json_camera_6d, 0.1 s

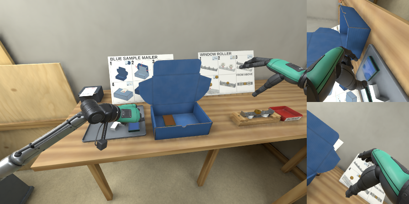R 372 -86 459, -25 23 94, -27 -95 16, 96, tips 15 -12 123, 21 106 124, 4 106 125, -13 107 122, -28 104 102. L -94 87 554, -7 28 96, -99 10 -10, 43, tips 15 -7 124, 14 -87 125, 6 -43 74, -10 -40 66, -21 -39 60. Base. Head 5 24. Camera 423, -1 -84 -54
{"right": {"position": [0.372, -0.086, 0.459], "rotation": [-0.932, 0.209, -0.297, -0.265, -0.950, 0.164], "gripper": 0.096, "thumb": [0.015, -0.012, 0.123], "index": [0.021, 0.106, 0.124], "middle": [0.004, 0.106, 0.125], "ring": [-0.013, 0.107, 0.122], "little": [-0.028, 0.104, 0.102]}, "left": {"position": [-0.094, 0.087, 0.554], "rotation": [0.119, 0.956, -0.269, -0.990, 0.095, -0.099], "gripper": 0.043, "thumb": [0.015, -0.007, 0.124], "index": [0.014, -0.087, 0.125], "middle": [0.006, -0.043, 0.074], "ring": [-0.010, -0.040, 0.066], "little": [-0.021, -0.039, 0.060]}, "base": [0.000, 0.000, 0.000], "head": [0.088, 0.419]}

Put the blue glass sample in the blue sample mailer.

{"right": {"position": [0.372, -0.086, 0.459], "rotation": [-0.932, 0.209, -0.297, -0.265, -0.950, 0.164], "gripper": 0.096, "thumb": [0.015, -0.012, 0.123], "index": [0.021, 0.106, 0.124], "middle": [0.004, 0.106, 0.125], "ring": [-0.013, 0.107, 0.122], "little": [-0.028, 0.104, 0.102]}, "left": {"position": [-0.094, 0.103, 0.566], "rotation": [0.113, 0.957, -0.269, -0.991, 0.091, -0.094], "gripper": 0.044, "thumb": [0.014, -0.006, 0.124], "index": [0.014, -0.087, 0.125], "middle": [0.006, -0.043, 0.074], "ring": [-0.010, -0.040, 0.065], "little": [-0.021, -0.039, 0.060]}, "base": [0.000, 0.000, 0.000], "head": [0.085, 0.420]}
